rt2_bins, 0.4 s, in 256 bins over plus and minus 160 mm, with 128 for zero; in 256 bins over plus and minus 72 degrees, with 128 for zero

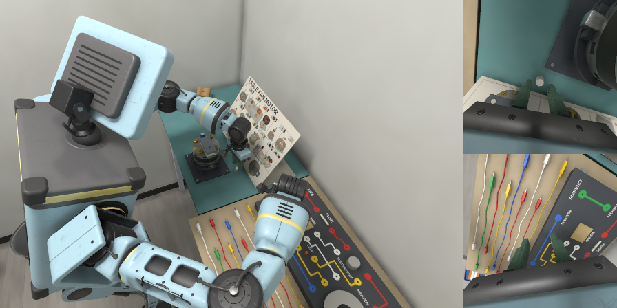R 496 -355 1013, -1 -1 -100, 86 52 -1, 42. L 570 7 894, 0 0 -100, -1 100 0, 32. Base. Camera 158 -608 1794, 35 56 -75, 87 -50 3

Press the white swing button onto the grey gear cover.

0 128 128 128 128 128 128 158 128 129 111 128 127 127 181 128 128 128
